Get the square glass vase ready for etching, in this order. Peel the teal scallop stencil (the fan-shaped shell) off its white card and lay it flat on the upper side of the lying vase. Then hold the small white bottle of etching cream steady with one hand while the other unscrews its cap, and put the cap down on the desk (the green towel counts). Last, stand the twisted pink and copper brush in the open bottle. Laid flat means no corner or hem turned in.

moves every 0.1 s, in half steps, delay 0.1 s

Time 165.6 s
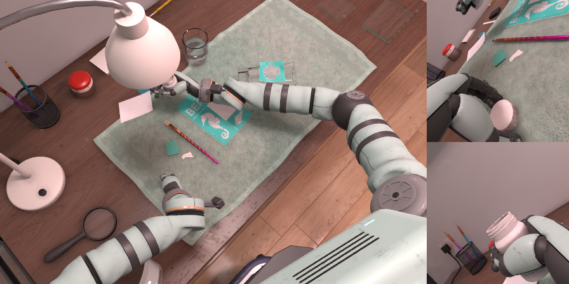C566 R467696370413505451451494587000t514545598i517551603m504532600e584680348 L481720310500600500550500414052t512493604i518428605m503428605e440655241

L505458503500506500500t500501500i500500501m500500501
L507454508499514502500t500498500i500503501m500501500
L510462516499522502500
L513474522500528500500m500501500
L512482524501526498500
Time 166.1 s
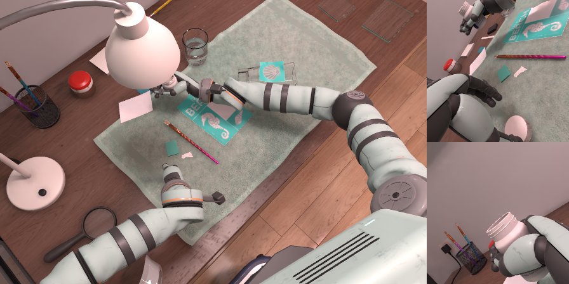C566 R467695370413505451451494587000t514545598i517551603m504532600e584680348 L483710314500600500539500408055t512495604i518427606m503427605e439649241

L511484519501524498500
L507488508502514501500
L502494501502504501500
L501498498
hold
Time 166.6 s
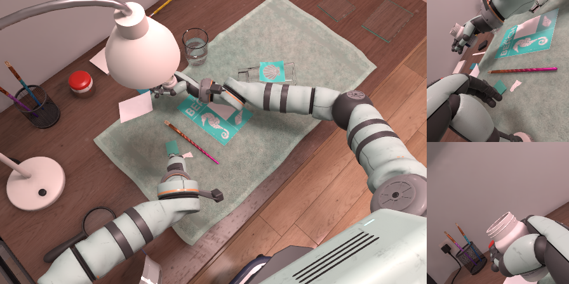C566 R467695370413505451451494587000t514545598i517551603m504532600e584680348 L485708318500600500525500403054t512494604i518427606m503427605e439648242

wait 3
L502498496
hold
hold
L500496496
hold
Li499499500m500501500
Lt500504500i498495500m500511497
Lt500510500i497490500m501528483
Lt500514500i496486499m501533467
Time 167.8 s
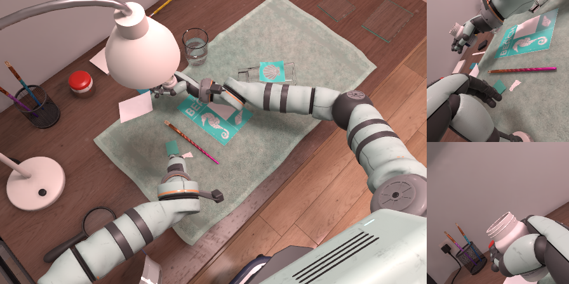C566 R467695370413505451451494587000t514545598i517551603m504532600e584680348 L485708317500600500525500403054t512495604i517426606m503430605e439648242

Lt501513499i497489498m501524465
hold
Lt500503499m501503490
Lm501501495
Rt501525483 Lm500500496
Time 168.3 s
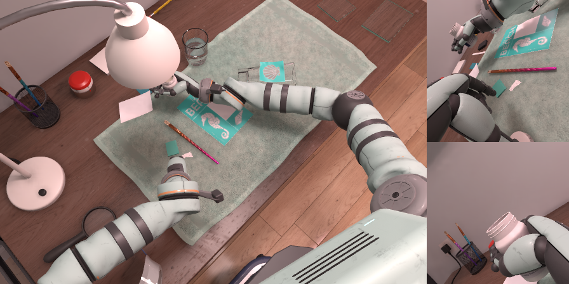C566 R467695370413505451451494587000t514545598i517551603m504532600e584680348 L485708317500600500525500403060t513510603i513411604m505463567e439648242

Lm500500497
Rt501525484m502486490 Lt500499501i499502501
L503498504500506500500t500491500i499510498
L507498513500516500500t500487496i499516491
L508496520500526500500t500488494i500514489
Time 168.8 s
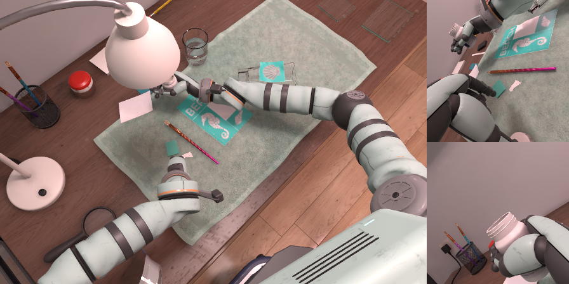C566 R467695370413505451451494587000t514545598i517551603m504532599e584680348 L485708318500600500524500403057t512509604i512415605m505464563e439648242

L510496525500532500500i501510489
L511496528500536500500t501498493i501510494
L512496529500536500500i501510497
L513496527501536498500i501509499
L511496528501536498500t499502488
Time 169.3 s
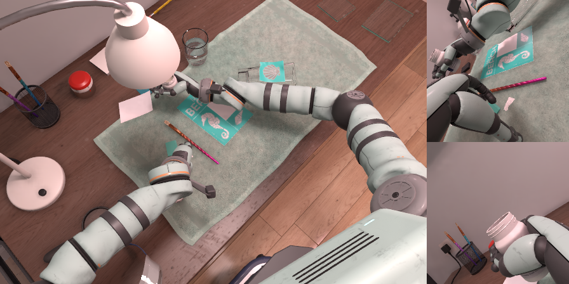C566 R467695370413505451451494587000t514545598i517551603m504532599e584680348 L488708325500600499493499400028t514491604i513436592m505464563e441648245

L511496528500536500500t500494492i501505500
L512496529502536501500t501489495
L511500528502534501500t501490497i500502500
L512508529500536500500t500495499
L512516529500534500500
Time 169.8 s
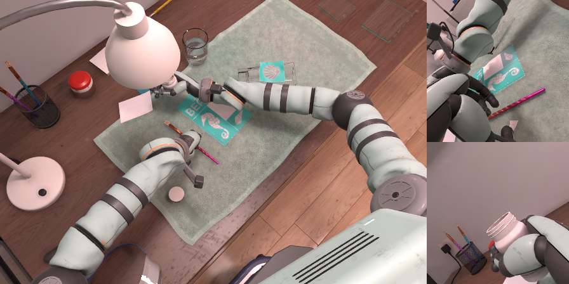C566 R467695370413505451451494587000t514545598i517551603m504532599e584680348 L491708334500600499460499408018t514484591i515443591m505464563e446650250

L512526529502530501500t500498500
L511530523503526499500t501496500
L508526515503518499500t501496500
L505516507502510501500t500498499i500503499
Lt500493497i501508497m500500498
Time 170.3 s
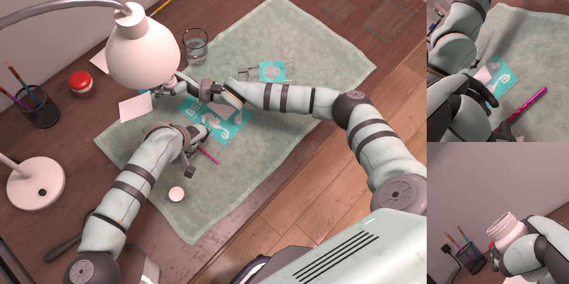C566 R467696370413505451451494587000t514545598i517551603m504532599e584680348 L494715342501600499437500422013t514480591i514443591m505464563e455659256

Lt500499499i500502499m500500499
Lt500500501i499498501m500499500
Lm500500501
Lm500500501
Li500499500
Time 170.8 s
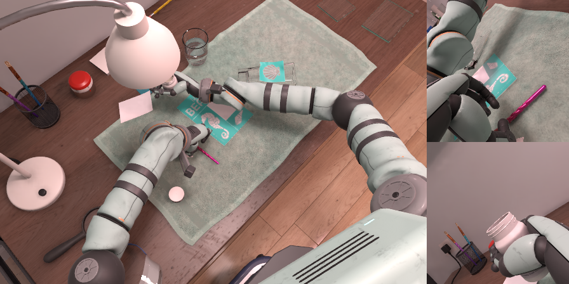C566 R467695370413505451451494587000t514545598i517551603m504532599e584680348 L495716342500600500436500423010t514477590i515445591m505463562e456660257

hold
hold
L499496497
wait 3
L502506496
L502516496
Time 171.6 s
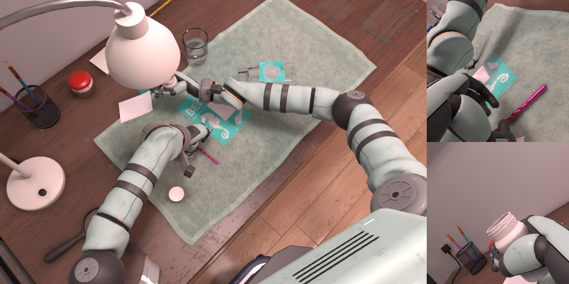C566 R467695370413505451451494587000t514545598i517551603m504532599e584680348 L495717342500600500436500423011t514478591i515444591m505464562e456660257

L501518498
L501516498
L502514496
L502508496
L499502497
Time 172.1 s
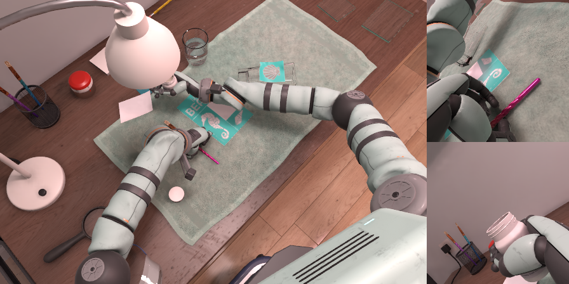C566 R467695370413505451451494587000t514545598i517551603m504532599e584680348 L495722342500600500436500423011t514478591i515444591m505464562e458663257

hold
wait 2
Lt500495500i500504501
hold
Li501505500
Li501506500
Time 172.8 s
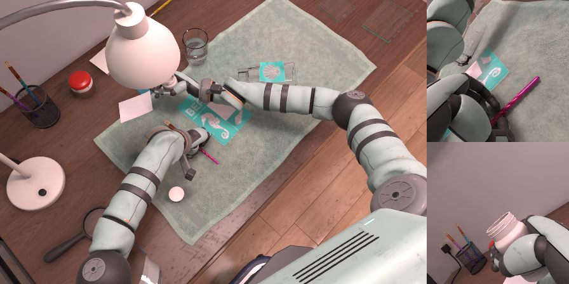C566 R467695370413505451451494587000t514545598i517551603m504532599e584680348 L495722343500600500436500423006t514474591i515447592m505464562e458664257

Li501506500
Lt500499500i500505500
Lt500498500i500506500
Lt501497500i501505499
Lt501496500
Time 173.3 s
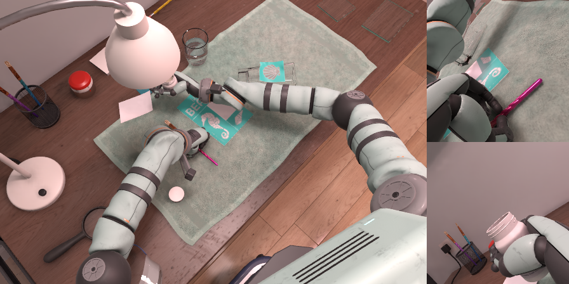C566 R467695370413505451451494587000t514545598i517551603m504532599e584680348 L495722343500600500436500423000t514472591i516455592m505464562e458664257

L502498496t500500499i500501499
Lt500498498i500503498m500500499
L500500496t500496497i500505497m500500497
Li501504498
L499500497m500500497
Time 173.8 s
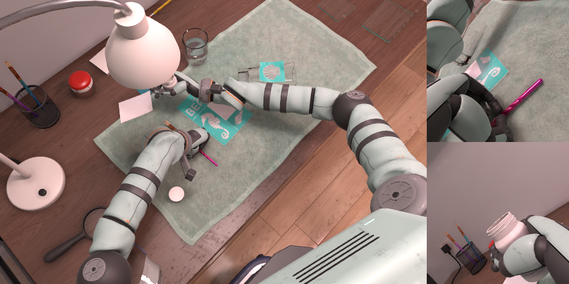C566 R467695370413505451451494587000t514545598i517551603m504532599e584680348 L495723342500600500436500423000t514471590i516456592m505464561e458664257

Li501505498m500500497
L502500496
Lm500500497
Rm502487491
hold
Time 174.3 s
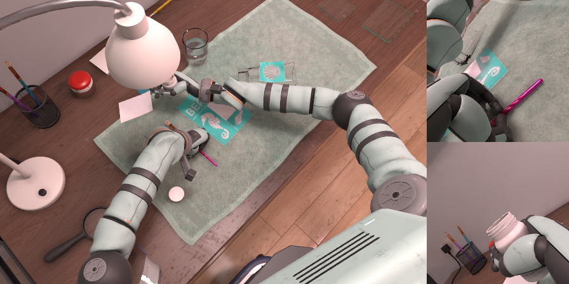C566 R467695370413505451451494587000t514545598i517551603m504532599e584680348 L495723343500600500436500423000t514471590i516456592m505463556e458664257

Lm500499498
hold
hold
hold
hold
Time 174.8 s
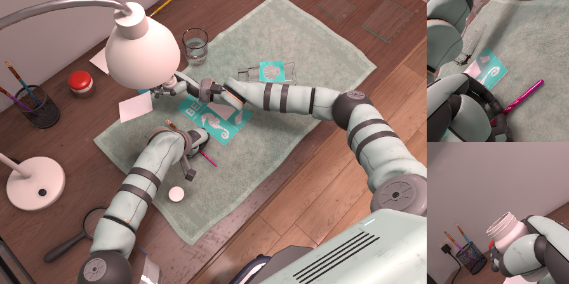C566 R467695370413505451451494587000t514545598i517551603m504532599e584680348 L495723343500600500436500423000t514471590i516456592m505462554e458664257

hold
hold
L502500496
hold
hold
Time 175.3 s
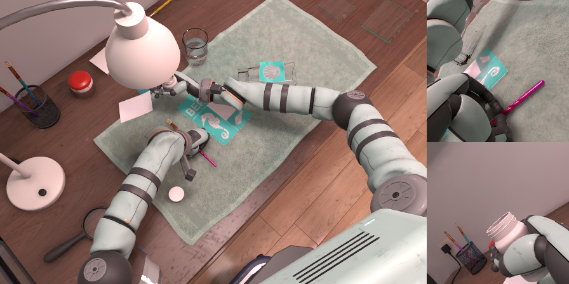C566 R467695370413505451451494587000t514545598i517551603m504532599e584680348 L495723343500600500436500423000t514471590i516456592m505462554e458664257

hold
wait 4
Lt501496499i501504497
L500500496t501497499i501502498m500500501
L498498495t500501500i499496499m500501504
Lt500505501i498490500m500500505
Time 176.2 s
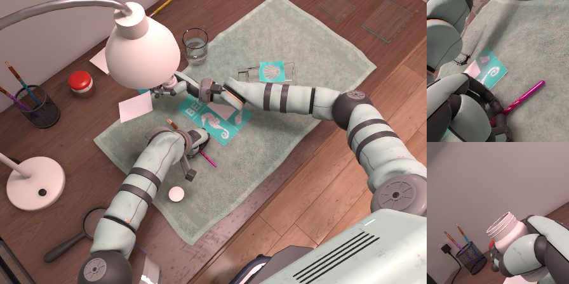C566 R467695370413505451451494587000t514545598i517551603m504532599e584680348 L495723342500600500436500423000t514471590i516456592m505462554e458665257

Lt500507502i498489500m500500505
Lt500506501i498489500m500500505
Li499492500m500501503
Lt500503500m500500502
Lm500500501
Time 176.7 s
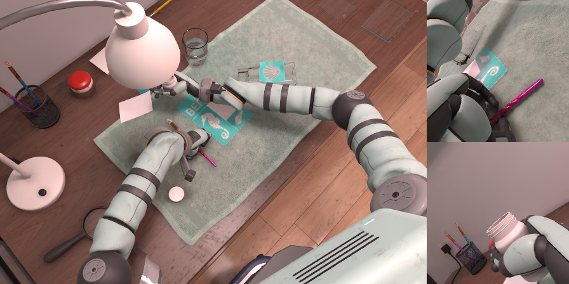C566 R467695370413505451451494587000t514545598i517551603m504532599e584680348 L495724342500600500436500423010t514476590i514443591m505463562e458665257

L500498496t500500499
Lt500497499i500503499m500500499
L499500497t501496499i501504499m500500497
hold
L502498496m500500497
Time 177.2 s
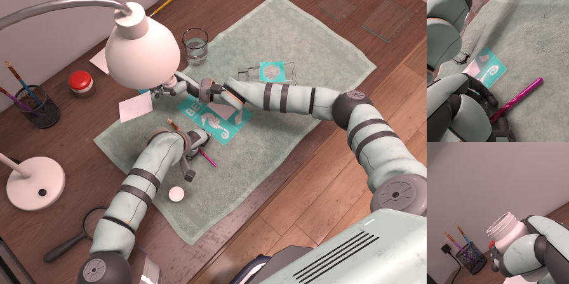C566 R467695370413505451451494587000t514545598i517551603m504532599e584680348 L494724342500600500436500423009t515475589i515444590m505463560e458665257

L502498496m500500497
Lt500499500
Lt500499500i500502500m500500497
Lt500498500
Lm500500498
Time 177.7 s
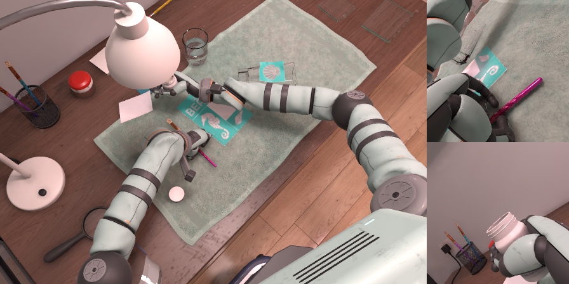C566 R467695370413505451451494587000t514545598i517551603m504532599e584680348 L495724342500600500436500423006t515473589i515445590m505463556e458665257

hold
hold
Lt500501501i500500501m500500501
Lm500500502
Lm500500503
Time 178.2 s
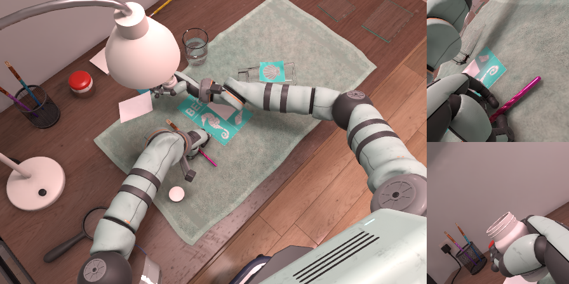C566 R467695370413505451451494587000t514545598i517551603m504532599e584680348 L495724342500600500436500423005t515473590i515446591m505463555e458665257

L500500496
Lm500500502
Lm500500502
hold
hold
Lm500500501
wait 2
Lt500499500i500501500
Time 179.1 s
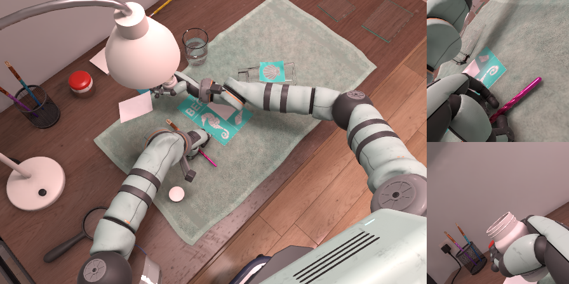C566 R467695370413505451451494587000t514545598i517551603m504532599e584680348 L495724342500600500436500423005t515473590i515446591m505463560e458665257

Lt500498499i500503499m500500498
Lm500500497
hold
L499498497t500498500m500500497
hold
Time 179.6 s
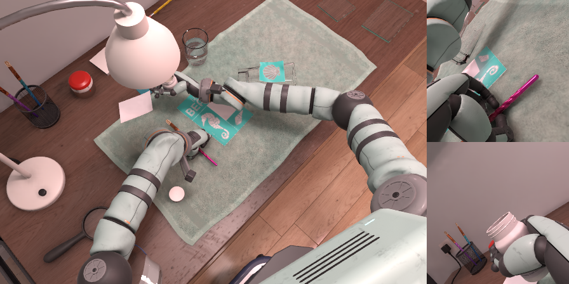C566 R467695370413505451451494587000t514545598i517551603m504532599e584680348 L495724342500600500436500423003t515471589i515447590m505463557e458665257

Lm500500498
Li500502500m500499498
Lt500499500
hold
Lt500498500i500502500
Li500503499
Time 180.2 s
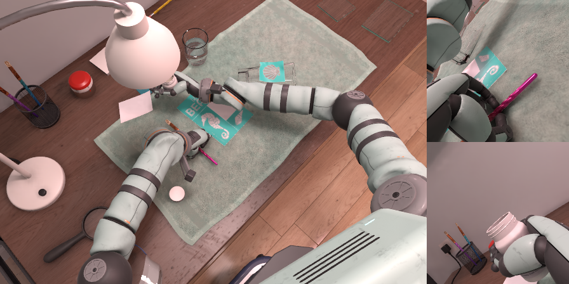C566 R467695370413505451451494587000t514545598i517551603m504532599e584680348 L495724342500600500436500423002t515470589i515448590m505462554e458665257

Lt500498499m500500499
L500496496t500498499i500503499
hold
Li500503500
Lt500499500
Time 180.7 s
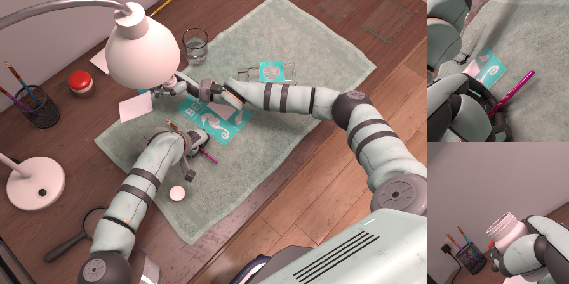C566 R467695370413505451451494587000t514545598i517551603m504532599e584680348 L495724342500600500436500423000t515468589i515449590m505462553e458665257

Lt500498500
Li500503499m500500499
hold
Lt500498500
Li500503499
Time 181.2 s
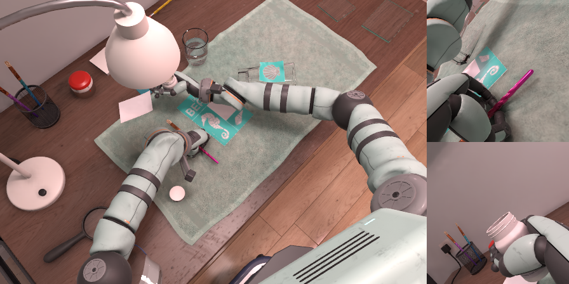C566 R467695370413505451451494587000t514545598i517551603m504532599e584680348 L495724342500600500436500423000t515467589i515450591m505462553e458665257

hold
hold
Li501504499
hold
Li500503499m500500501
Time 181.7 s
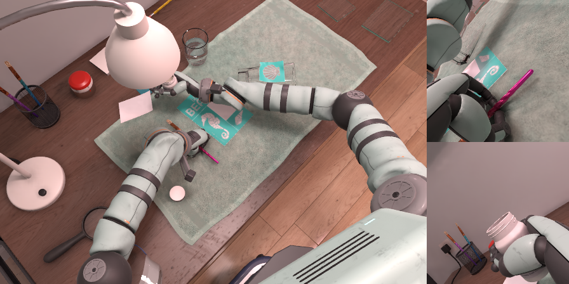C566 R467695370413505451451494587000t514545598i517551603m504532599e584680348 L495724342500600500436500423000t515466589i515451591m505462552e458665257

Lt500504501i500499500m500501504
Lt500509501i499494500m500499506
Lt500511501i499492500m500501508
Lt500511501i499493501m500501506
Lt499508501i499495501m500501504
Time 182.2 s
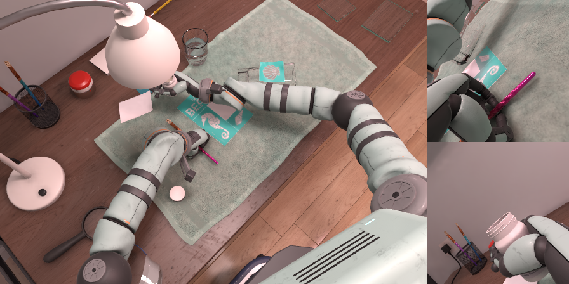C566 R467695370413505451451494587000t514545598i517551603m504532599e584680348 L494724342500600500436500423005t515473590i515447591m505463558e458665257

Lt499506501i499496501
hold
Li500498501
Lt500497499i500503499
Lt500494498i501506498m500500497
L501496498t500492498i501508498
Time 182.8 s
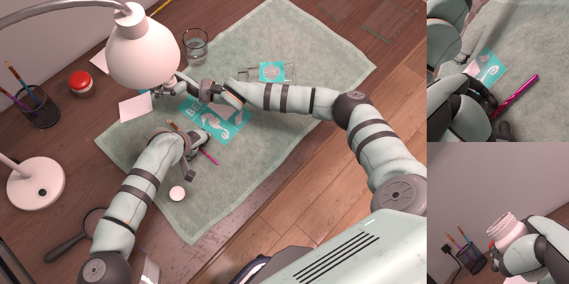C566 R467695370413505451451494587000t514545598i517551603m504532599e584680348 L494724342500600500436500423013t514480590i514443591m505464562e458665257

Lt501493498i501506498
L502494496t501497500i501503500m500500497
Li500500501
L500494496t500506502i499493502m500500502
Lt499506502m500500505
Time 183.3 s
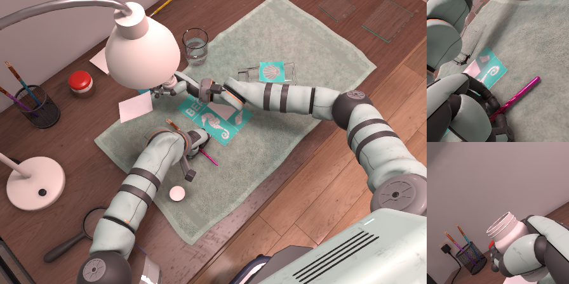C566 R467695370413505451451494587000t514545598i517551603m504532599e584680348 L495724342500600500436500423002t515472589i516450590m505464557e458665257

Li499494501
hold
hold
hold
L503498499t500495500i500504501
L504498502
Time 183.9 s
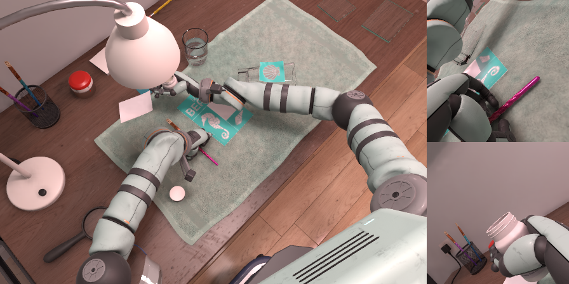C566 R467695370413505451451494587000t514545598i517551603m504532599e584680348 L495723342500600500436500423011t514477590i514443591m505464562e458665257

Li500505500
Li501505500
Li501505500
Li501505500
L502496496t500498500i500505500
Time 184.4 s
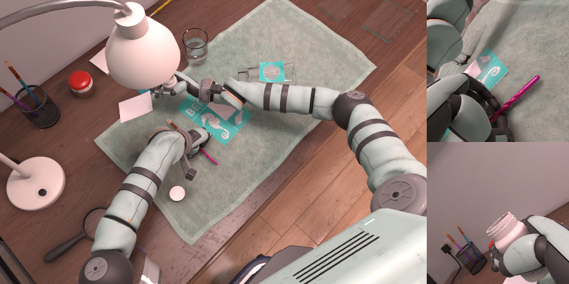C566 R467695370413505451451494587000t514545598i517551603m504532599e584680348 L495723343500600500436500423003t514473591i515450592m506464562e459665257

Lt500497500i500505500
Lt501496500i501505499
Lt501496500i501506499
Lt500496500
Lt500496499i500501499
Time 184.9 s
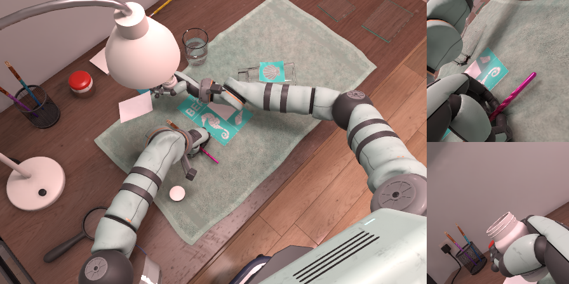C566 R467695370413505451451494587000t514545598i517551603m504532599e584680348 L495723343500600500436500423000t515470591i516454593m506464562e459665257

Lt500499499i500502498
Lt501497498i501505497m500500499
Lt501496498i501506497
Lt501498499i501503498
L500496496t500502499i500497499
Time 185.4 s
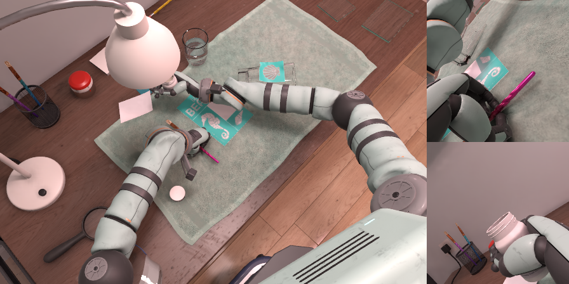C566 R467695370413505451451494587000t514545598i517551603m504532599e584680348 L495723343500600500436500423000t515469591i516455592m506464562e459665257

L500494496t500505500i499493499m500500501
L499492497t500505500i499493499
Li499494500
Li500498500
L502496496
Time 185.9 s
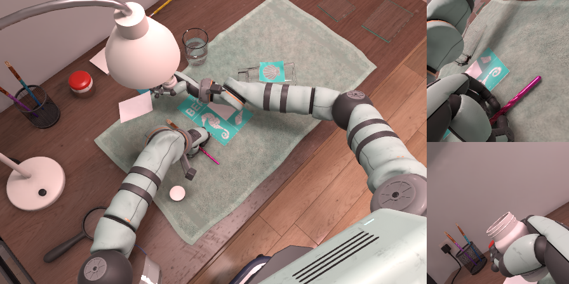C566 R467695370413505451451494587000t514545598i517551603m504532599e584680348 L495723343500600500436500423005t515473590i515448591m506464562e459664257

hold
Ri501491496m502487492
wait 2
Ri499493498 L501498498t500494500i500505500
hold
L502498496i500505500
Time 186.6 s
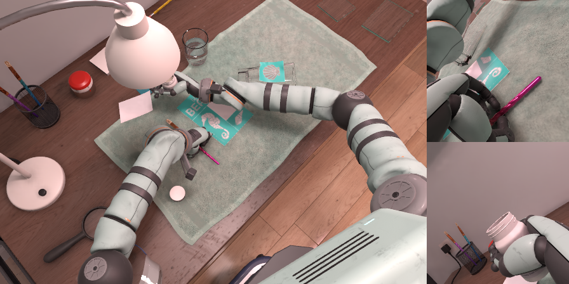C566 R467695370413505451451494587000t514545598i518551602m504533601e584680348 L495723343500600500436500423005t515473590i515448591m506464562e459664258

L502498496i501505500
Ri500491496m502486490 Lt500498500i501505500
Lt500501499i500501499
Lt500497498i500504498m500500499
Lt501494497i501506497m500500497
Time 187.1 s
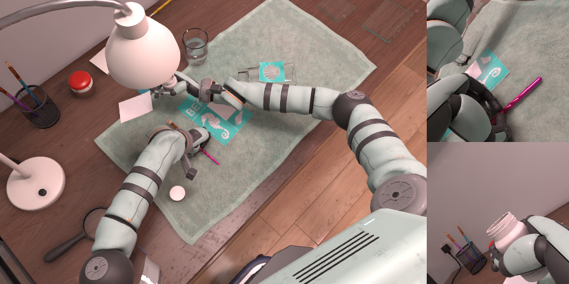C566 R467695370413505451451494587000t514545598i518551602m504533600e584680348 L495723343500600500436500423000t515469591i516454592m506464562e459664258

Li501507497
Lm500500497
Lm500500497
hold
Lm500500497
hold
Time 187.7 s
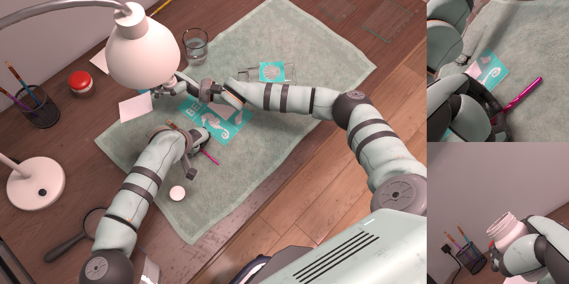C566 R467695370413505451451494587000t514545598i518551602m504533600e584680348 L495723343500600500436500423000t515469590i516454592m506463557e459665258

hold
L501492498m500500498
L501488498
L500484496
L500482496m500499498
L502480496
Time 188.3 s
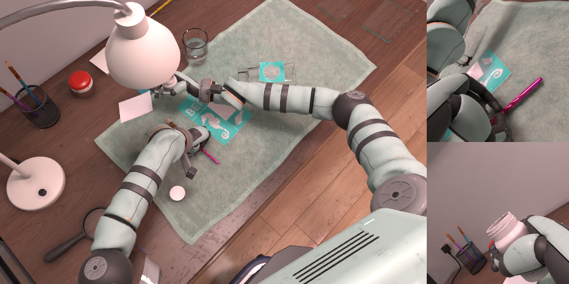C566 R467695370413505451451494587000t514545598i518551602m504533600e584680348 L495722343500600500436500423000t515469590i516454592m506463554e459664258

L501478498
L499476497
L500476496
L500476496
Ri500492498m502486490 L502476496
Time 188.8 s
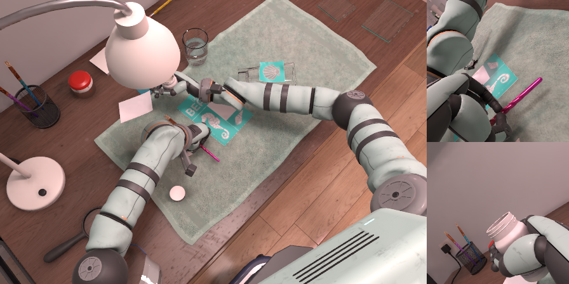C566 R467695370413505451451494587000t514545598i518551602m504533600e584680348 L495716343500600500436500423000t515469590i516454592m506462553e457661258

L502482496
hold
hold
hold
L487482482500498496500
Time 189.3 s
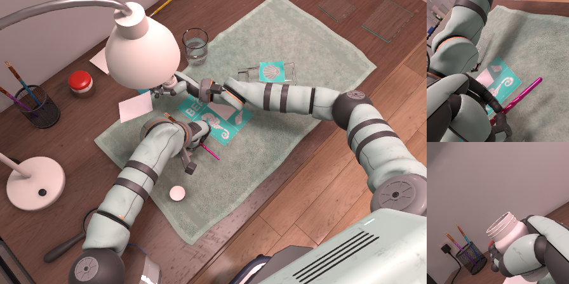C566 R467695370413505451451494587000t514545598i518551603m504532600e584680348 L495713343500600500436500423000t515469590i516454592m506462553e457659258

L472466466500494491500
L462454456501488485500
L455448455502486479500
R499498493501500498500 L458448463502484474500
R501502489503500495500 L463454475501480471500
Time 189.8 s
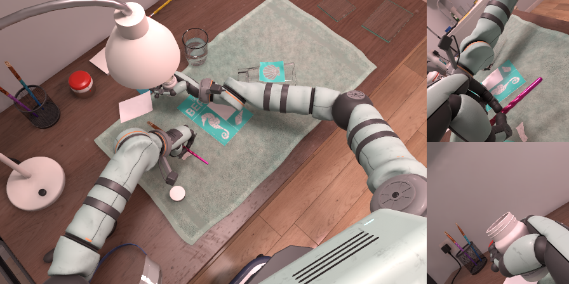C566 R467695370413505451451494587000t514545598i518551603m504532600e584680348 L486703334514599502444509417000t515469590i516454592m506462553e445657247

R501506485504500493500 L469458486502480470500e477502466
R500510482502500492500 L475464492502480470500
R500512478503500490500 L476466495501480471500
R499514475504502488500 L476466495501480471500
R499516475505502487500 L474466494501480471500
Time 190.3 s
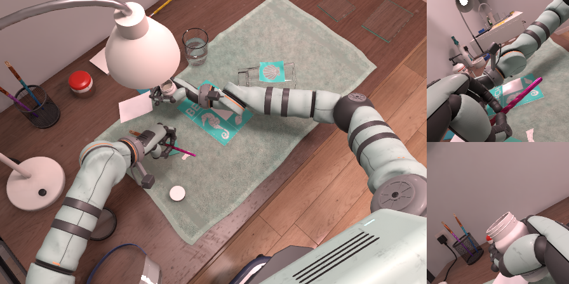C566 R467699366413513452451496587000t514545598i518551603m504532600e585682348 L479693332540591508466522409000t515469590i516454592m506462553e438657237

R499516475505500487500 L476466495501480471500
R499518475504500488500 L476466495502480470500
R499518475504500488500 L478466495504480470500
R499520479504500488500t507533474i499489495m501489494 L479468498503478472500
R500522482504500491500 L482470500501480471500
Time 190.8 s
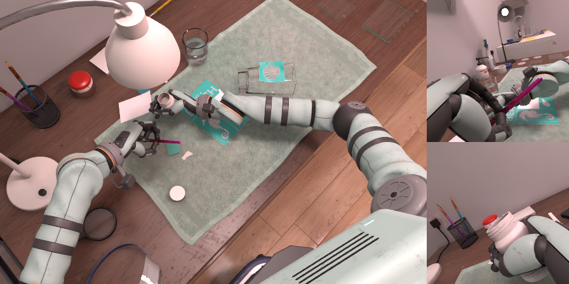C566 R466706360415525453451499587000t514545598i518551603m504533600e586686345 L473683332561577519492530405000t515469590i516454592m506462553e435660229

R501524485504500493500e493520487 L487472504502480470500
R501524489502500492500 L490472511504480470500
R501524494 L492474516503480472500
R500522496502500496500 L495474520503480472500
R502518496 L496474521503478472500
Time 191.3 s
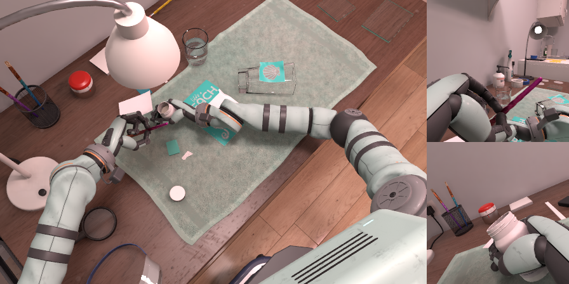C566 R466714357417531453451500587000t516546598i518551602m504534601e585690342 L469676336575557533519529406000t515469590i516455592m506462553e434663226

R502512496 L498476521503478472500
R501506498 L500476522502480470500
R501502498 L498476521502480470500
R501500498 L498476521503480472500
R502500496 L500476522503480472500
